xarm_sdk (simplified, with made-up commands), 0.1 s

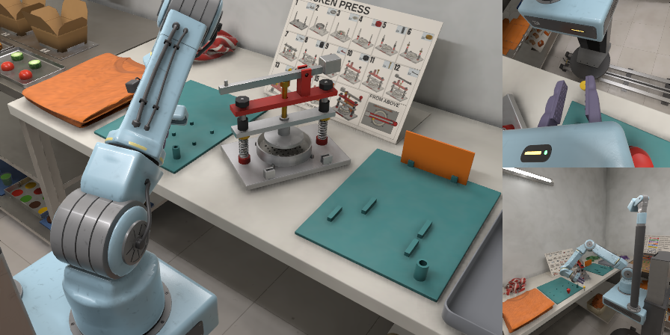R 363 260 941, -75 -42 -52, -49 87 0, 30. Base. Camera -245 -541 1580, 62 52 -59, 63 -78 -2
arm.set_servo_cartesian([363.1, 260.1, 941.4, -179.7, -58.6, -151.2])
arm.set_gripper_position(352)
base.move(0.0, 0.0, 0.0)

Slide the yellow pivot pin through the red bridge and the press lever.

arm.set_servo_cartesian([355.8, 261.9, 930.8, -179.7, -60.1, -149.4])
base.move(0.0, -0.1, 0.0)
